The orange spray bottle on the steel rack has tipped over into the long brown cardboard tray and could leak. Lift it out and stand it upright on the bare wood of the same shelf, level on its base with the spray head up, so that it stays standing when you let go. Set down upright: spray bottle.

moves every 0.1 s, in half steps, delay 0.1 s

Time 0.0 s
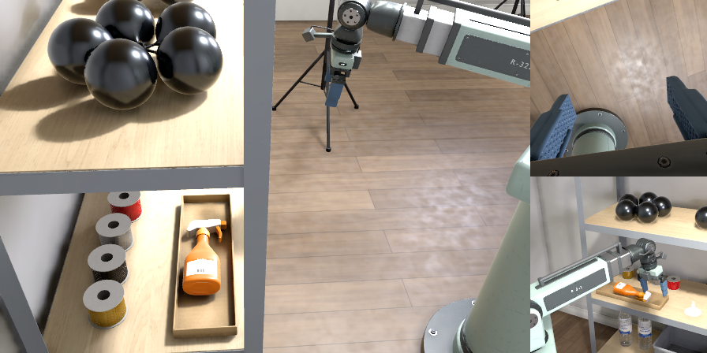C539 R543661537488598514507487599094e573608521

hold
R498504496500488500500
R493510490502468501500
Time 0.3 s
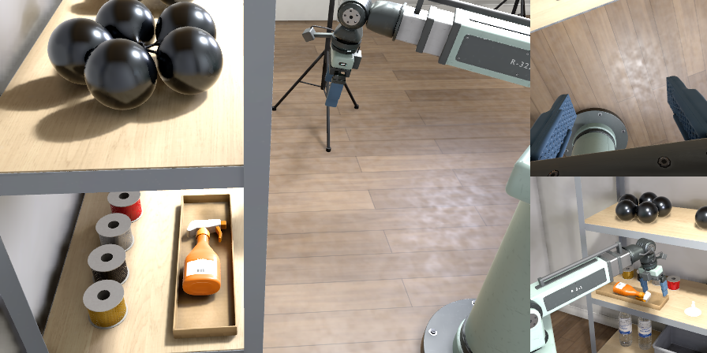C539 R543661537487598513504487599094e573608521

R488518483503446502500
R483522479505430504500
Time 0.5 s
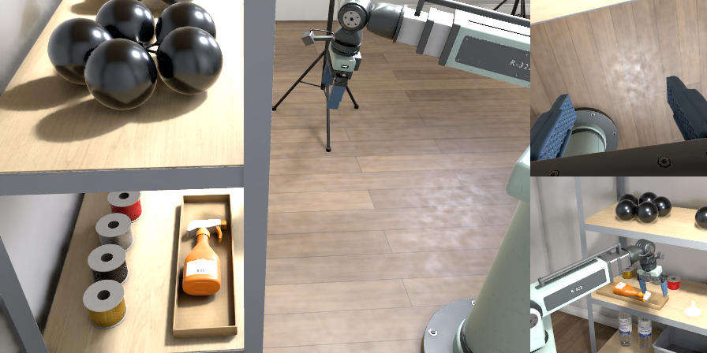C539 R541663535484598512485486598094e574610520

R481524475506422502500
R481526473508420503500
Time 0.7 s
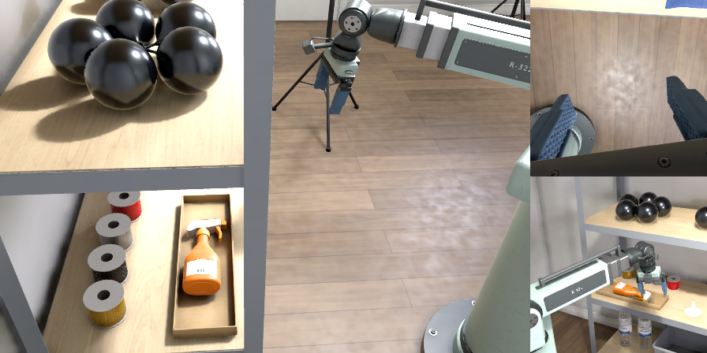C539 R539666533480598509457483589094e574612520

R481526473509418504500
R482526471511418506500
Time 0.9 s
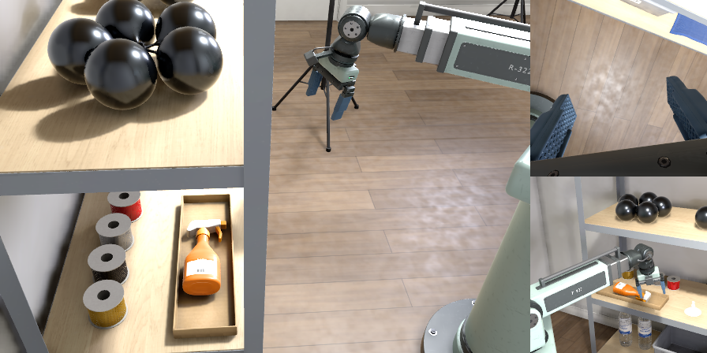C539 R537669530477597505433480571094e574615519

R482528471512418504500
R483526472512420504500
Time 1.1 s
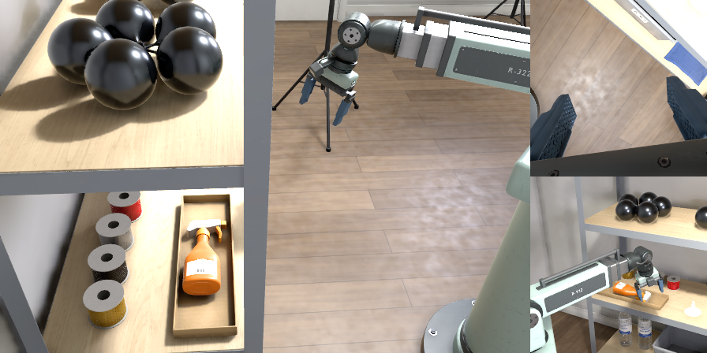C539 R535672526474597502415476546094e574617518

R482526471512420507500
R481528468514420508500
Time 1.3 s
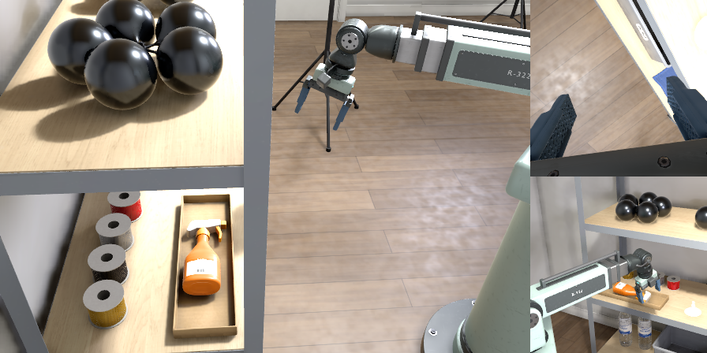C539 R533675523472596498406472518094e573620517

R481528468515420506500
R481528468515420506500
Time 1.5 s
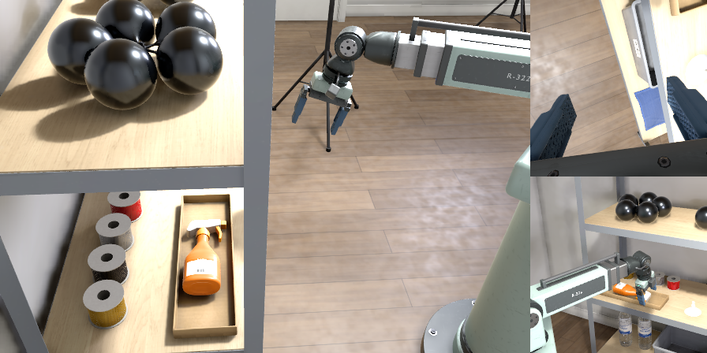C539 R531678520470595495406470487094e572623516

R481528468516420509500
R481528465516420509500
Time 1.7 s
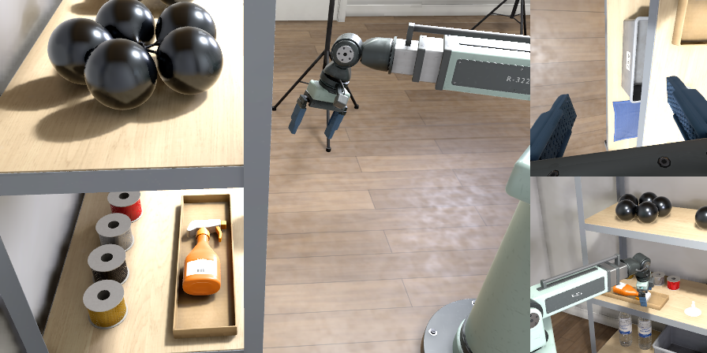C539 R529681516469595491415468458094e571626514

R479528464516422509500
R478528463516420512500
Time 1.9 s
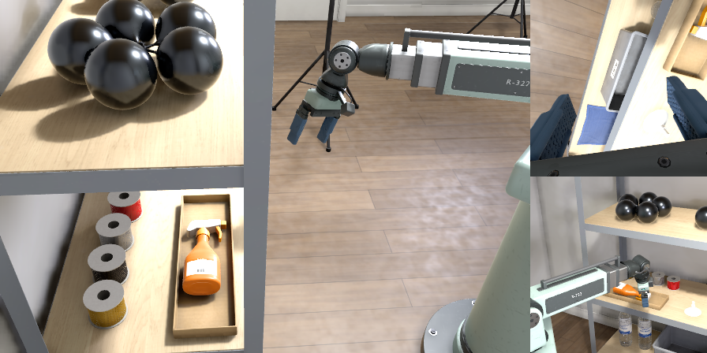C539 R527684512469594488432469433094e568629513

R478530463516420512500
R477530460516420512500
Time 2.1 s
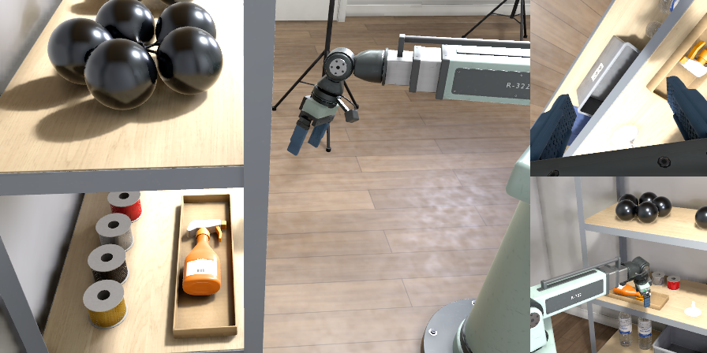C539 R524688508469594484457471414094e566632511

R476528459514422511500
R474530458513420512500
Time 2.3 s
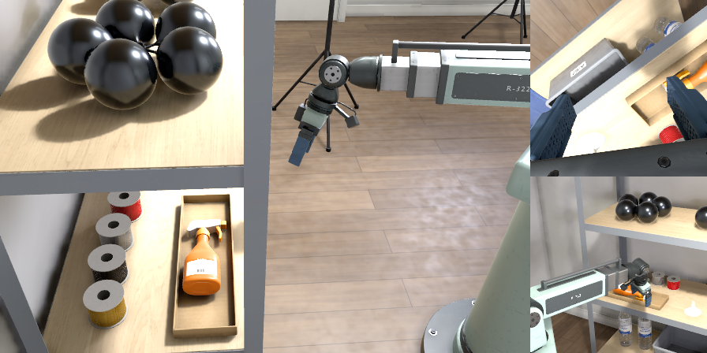C539 R521691504470593480486475404094e563635510

R473530457515420514500
R469530454514420515500
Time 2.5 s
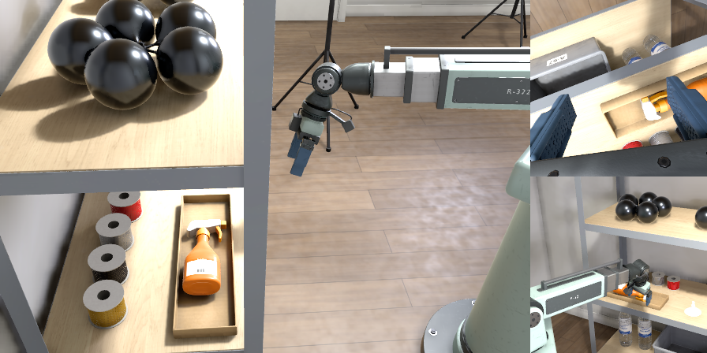C539 R518694499472593477517481403094e559638508

R468530453511422516500
R463530449511422516500
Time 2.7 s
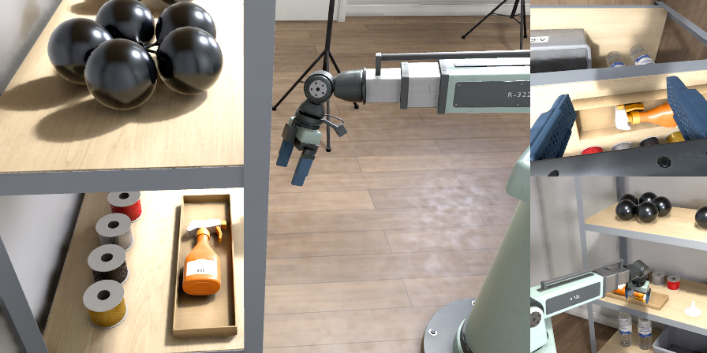C539 R515698494474593472545487412094e554641505

R458530446508422516500
R451530442507420518500
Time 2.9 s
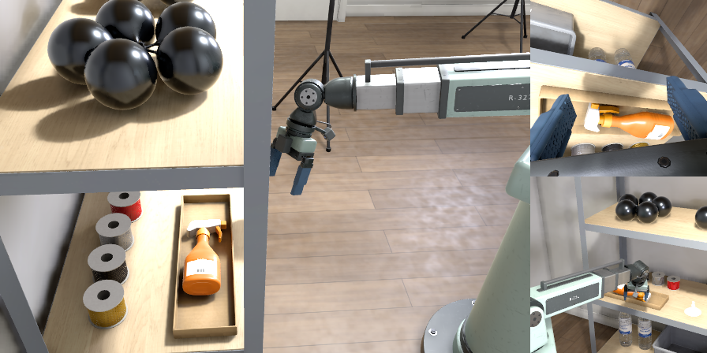C539 R510701488477592468570493429094e547644502

R442530438505422519500
R430528434504424518500
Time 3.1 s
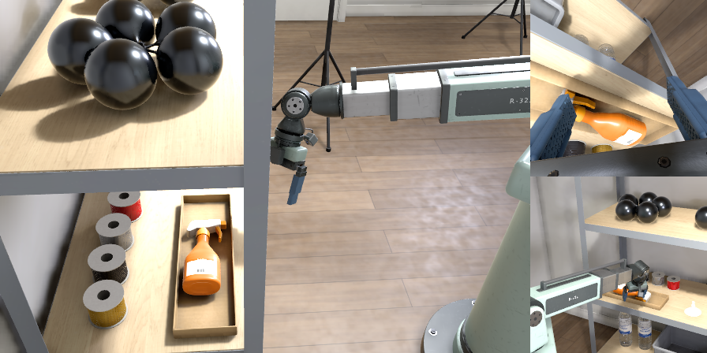C539 R504704481481592464588500452094e539647499

R419524431502430517500
R416518436501440516500
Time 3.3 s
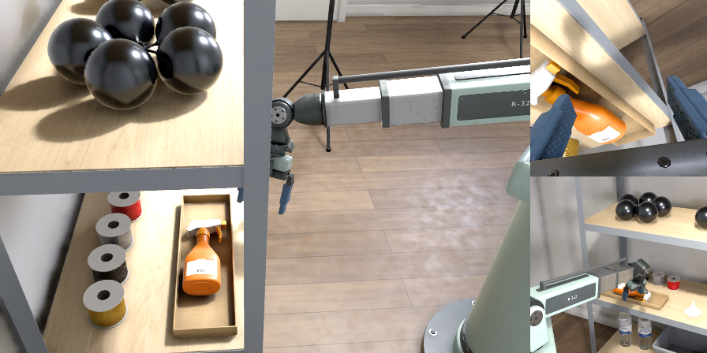C539 R495707474485591461597506478094e528650494

R415510440500454513500
R407506444500466510500
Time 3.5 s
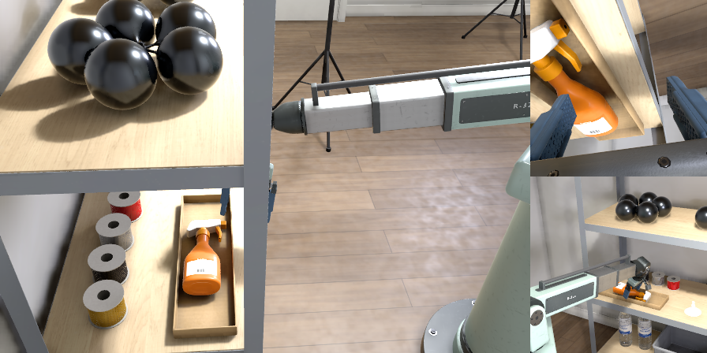C539 R486708467488590459599511496094e517652490

R415502453498476506500
R434498468498488503500
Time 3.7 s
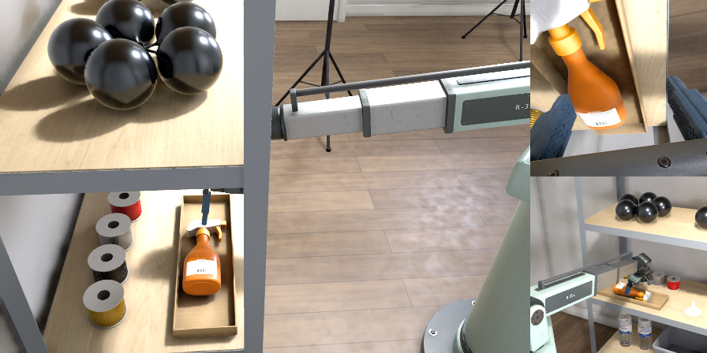C539 R476709462490590457599513505094e506653486

R457496480500494503500
R482498491
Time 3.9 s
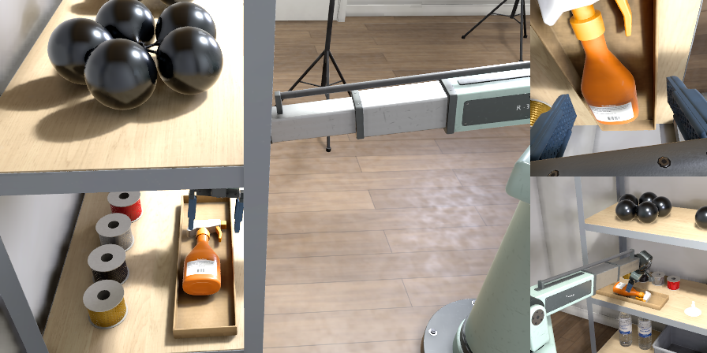C539 R471708460491590457599514508094e501653484

hold
hold
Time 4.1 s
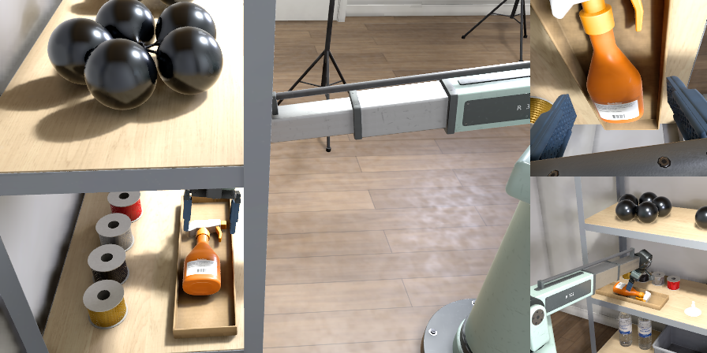C539 R470708459491590457599514508094e500653484

hold
hold
R491512496500500493500
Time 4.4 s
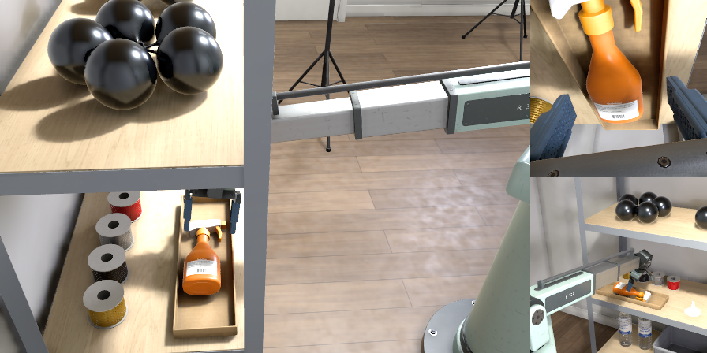C539 R470708459491590457599514508094e500653484

R483526489501500486500
R486544479502500481500
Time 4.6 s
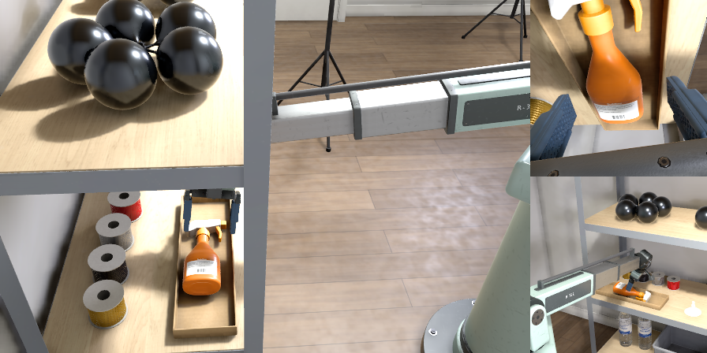C539 R469710459494590457599511508094e496655483

R494556468502500481500
R498554466
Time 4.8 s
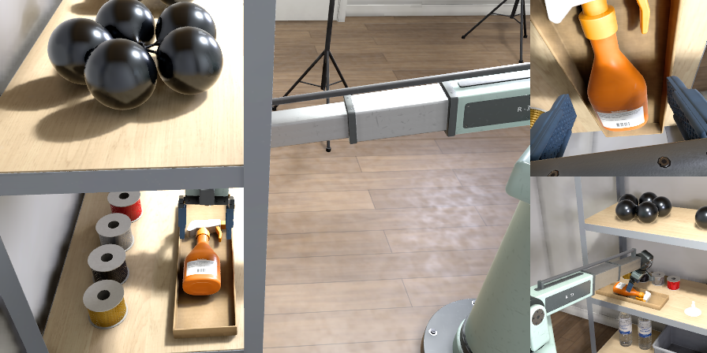C539 R468715456500591458600504508094e491660480

R500546470
R500530480
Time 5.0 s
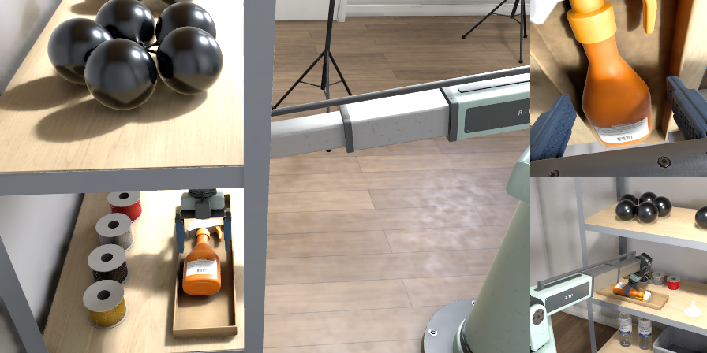C539 R468721452503591458600500508094e490665477

R499524484500500500460
R500514490500500500460
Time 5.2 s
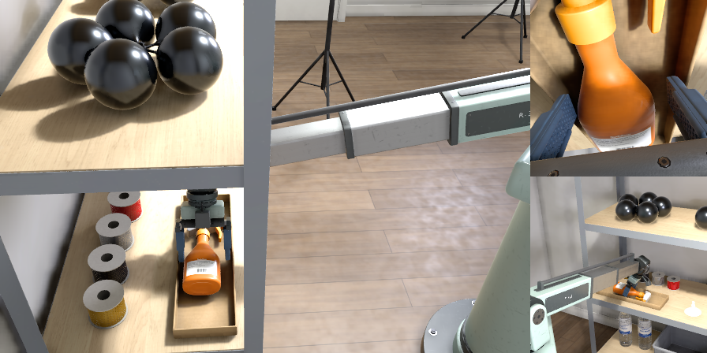C539 R468724450503591458600501508094e490667475

R500510493500500500460
hold
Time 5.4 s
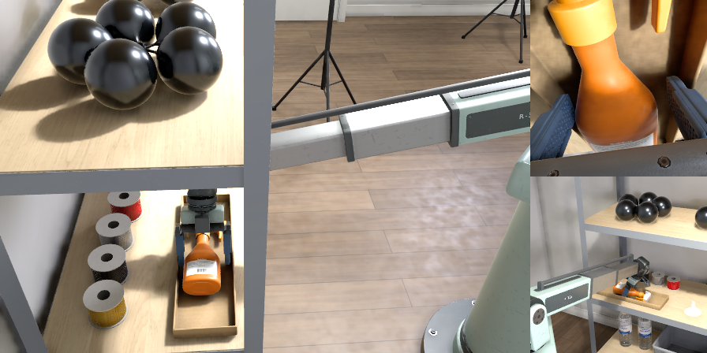C539 R468726449503591458600500508094e490668475

R498502499500500500460
R500500500500500500460
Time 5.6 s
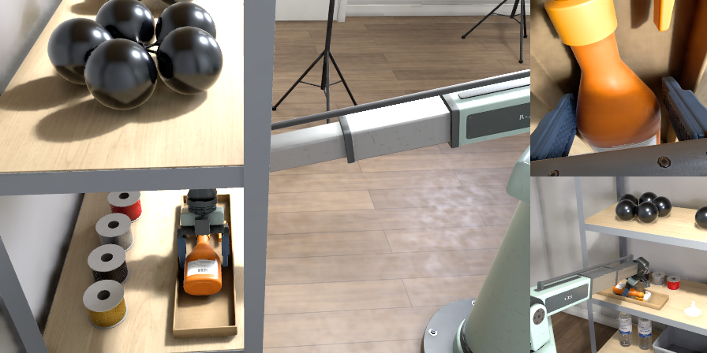C539 R468726449503591458600501508080e490668474

R500500500500500500490
R500500500500500500490
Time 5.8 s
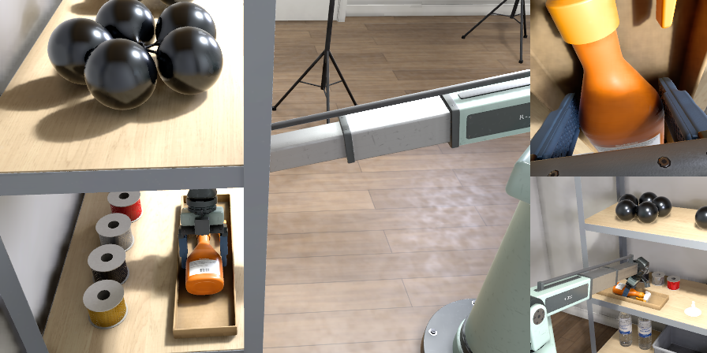C539 R468726449503591458600500508079e490668474

R500500500500500500490
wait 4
R500490500
R500480500
R500464500
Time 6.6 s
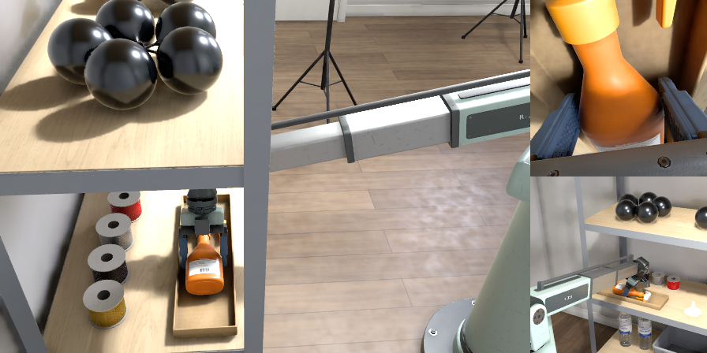C539 R468725449503591458600500508079e490667474

R500456500
R500458500
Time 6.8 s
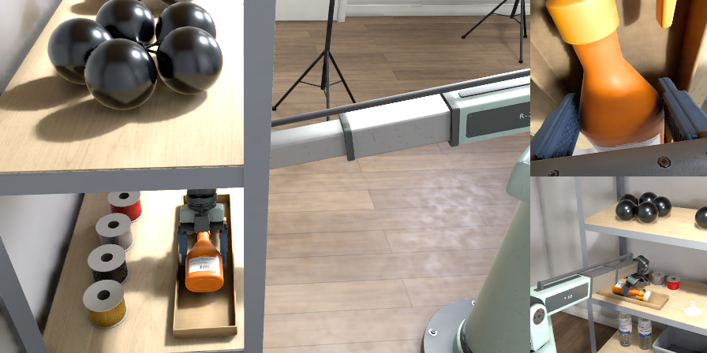C539 R468721449503591458600500508079e490663474

R500470500
R500482500
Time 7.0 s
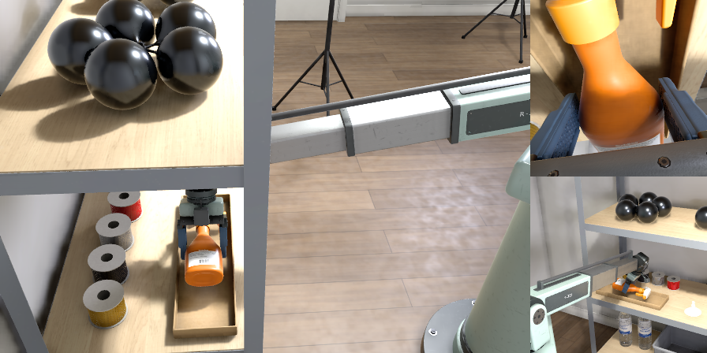C539 R468718449503591458600500508079e490660474

hold
hold
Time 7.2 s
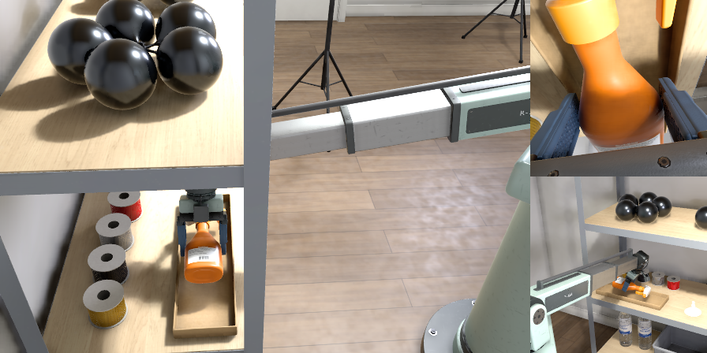C539 R468716449503591458600500508079e490659474

R499496502498502509500
R496494502499502517500
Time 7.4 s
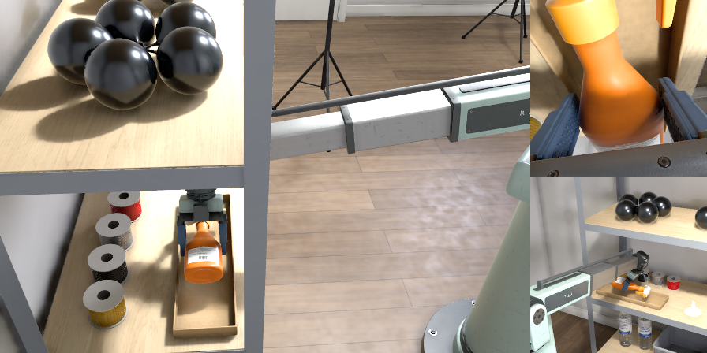C539 R467716449502591458600501508079e492659475

R493490502504502528500
R490488503509502534500
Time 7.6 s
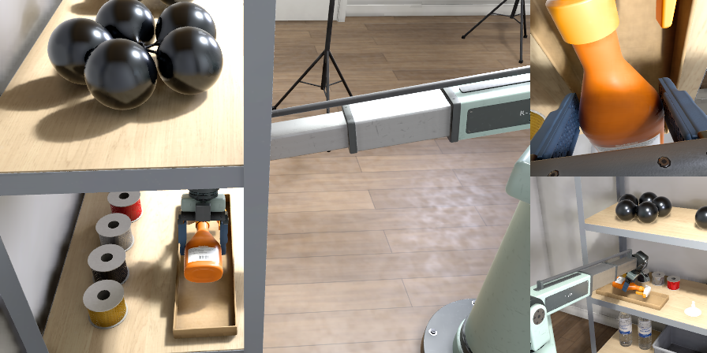C539 R467716449495591458599509507079e496659474

R494482505513500535500
R491478508519498535500
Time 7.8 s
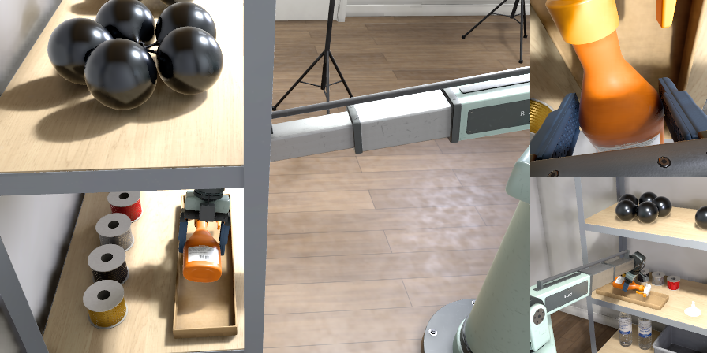C539 R466715450482591462597522507079e502657472

R489476512523498533500
R488476513525498529500
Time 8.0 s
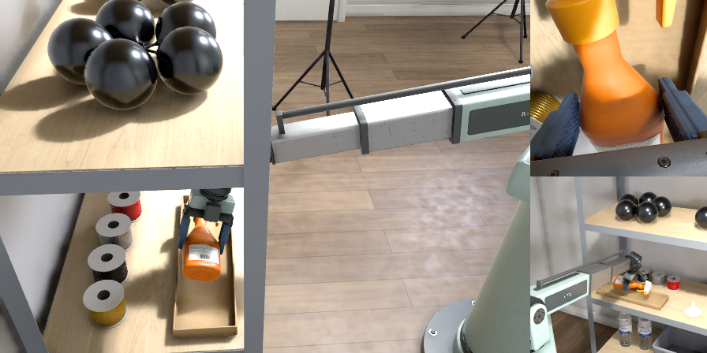C539 R465713451471591469594534510079e507655469

R488474513527496528500
R484474515525494527500
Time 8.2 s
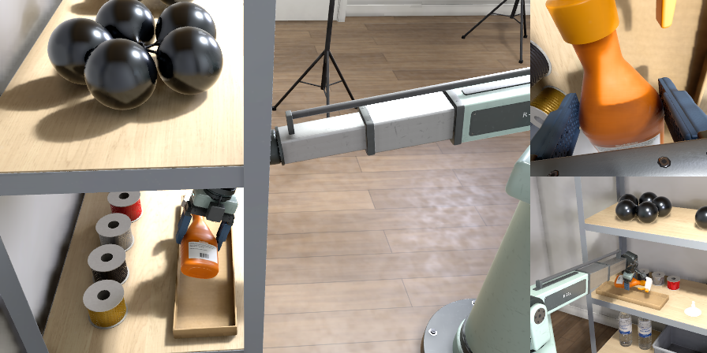C539 R463710452462590478590542515079e511654466

R482474517528492526500
R481476515529492525500
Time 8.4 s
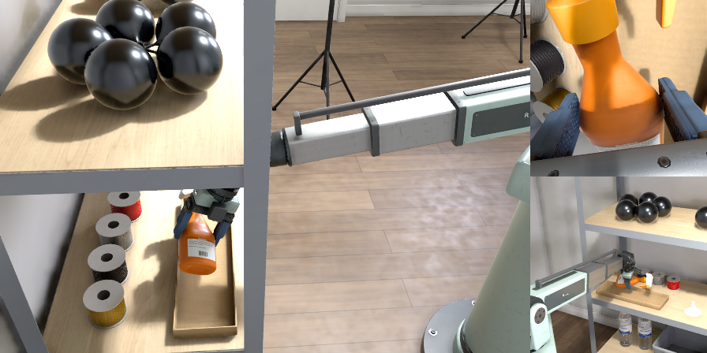C539 R461708454453587486584549522079e513653464

R479476517529492525500
R475476519530492523500
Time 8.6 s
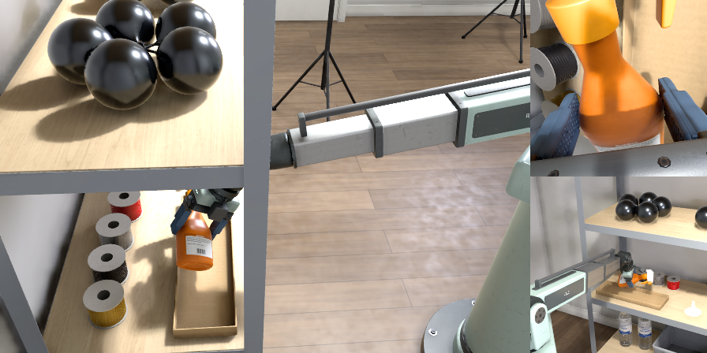C539 R459705456446584495579553531079e515653461

R474478521530490520500
R471480521530488520500
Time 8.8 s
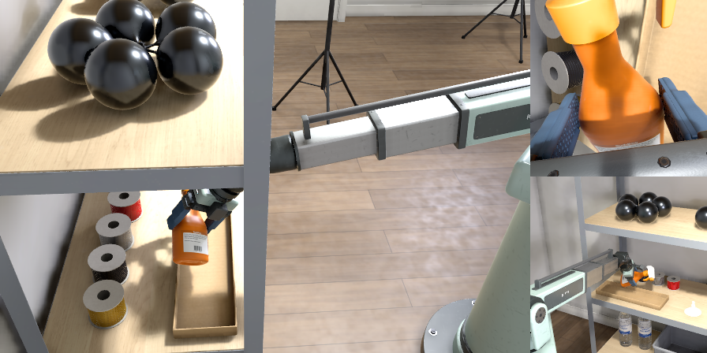C539 R456703458439579502573555540079e516653460

R469482521531488519500
R469484521532488517500
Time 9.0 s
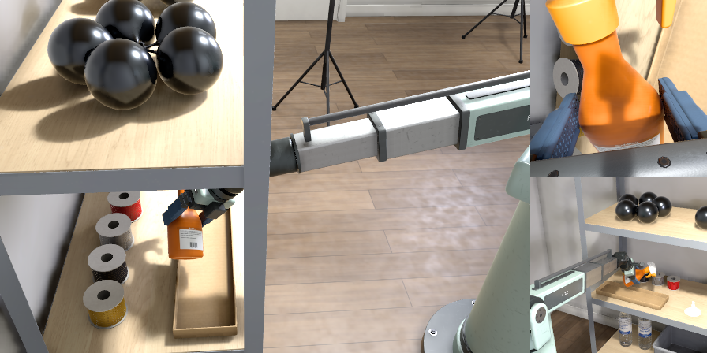C539 R453701460433574508567555549079e516654459

R467484523532488517500
R467484523534488515500
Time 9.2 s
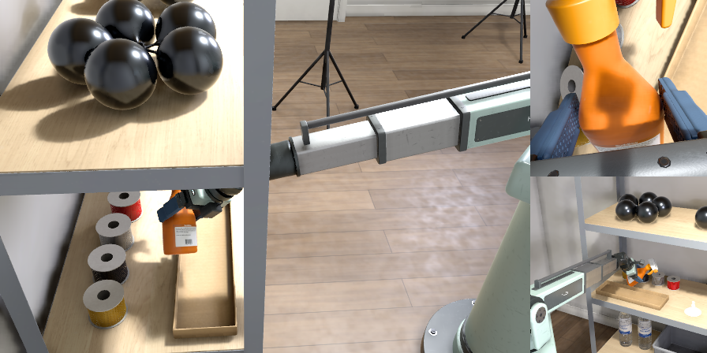C539 R450700463428568514561552559079e515656458

R469486521535488514500
R467488520536488512500
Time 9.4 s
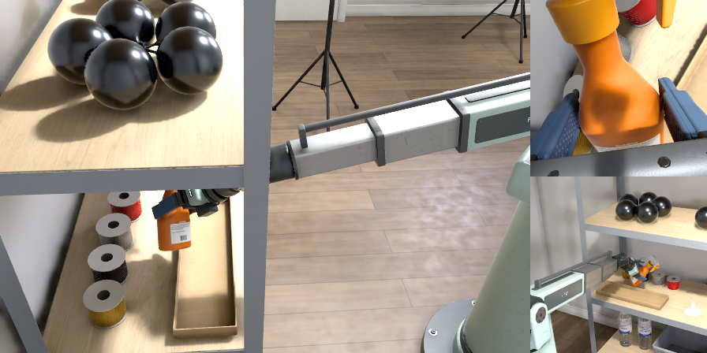C539 R446698465424562519556547568079e513658458

R470490520534488511500
R473494519536490509500
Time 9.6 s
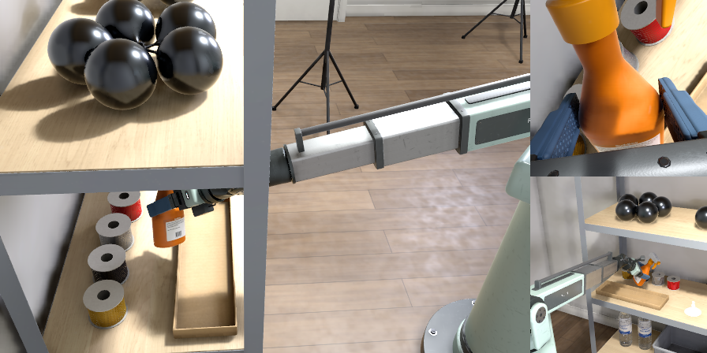C539 R442697468421556523550539577079e511660458

R475496516536492509500
R476498515537490508500
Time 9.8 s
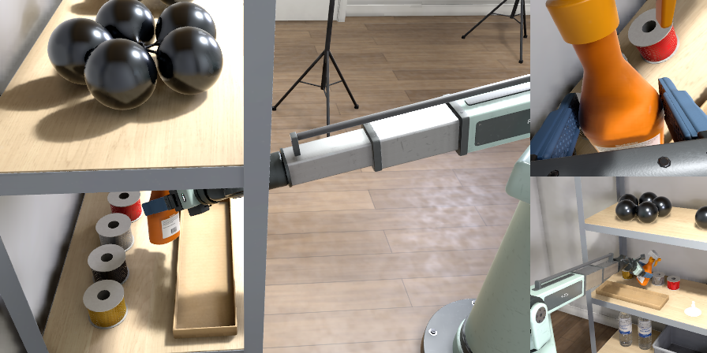C539 R439697470418550528546530583079e510664457

R482500514536492505500
R483510512536492505500
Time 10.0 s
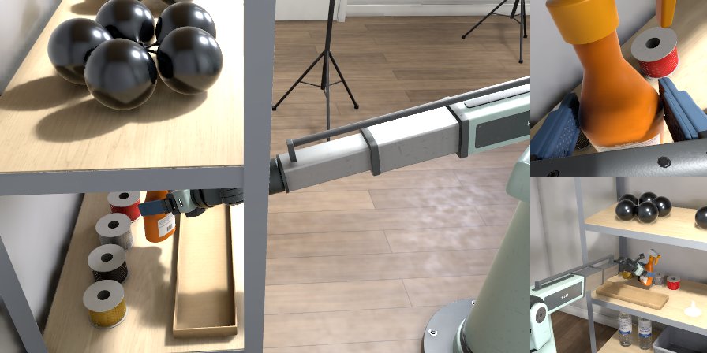C539 R437697471416544531543519588079e509667457

R487534508529494505500
R492552507518496503500
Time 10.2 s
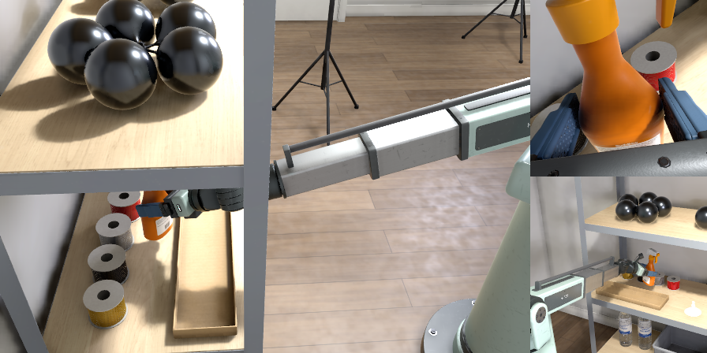C539 R435699472414538534540508591079e508672456

R498548503509498502500
R499534502
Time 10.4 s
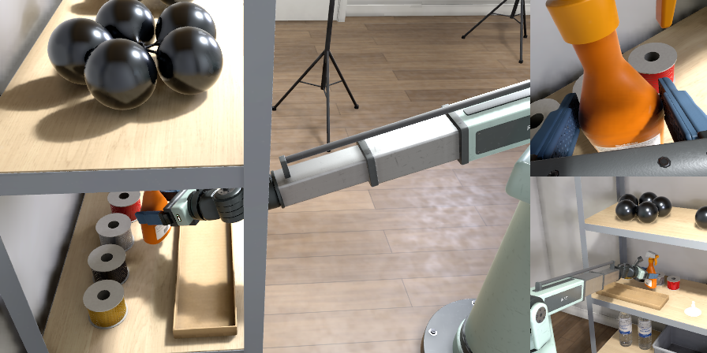C539 R434706473413536535539503592079e507679456

R500520500
R502512501
